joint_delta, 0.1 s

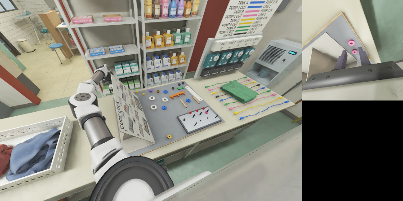R joints -25 92 105 44 58 82 -84, 905 -21 65, -11 -32 -94, 94 -35 1, 35. Torso joints 638. Base. Camera 244 -28 630, 64 -24 -73, -36 -93 0

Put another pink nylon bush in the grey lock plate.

R507483506486505494508500 B500500500
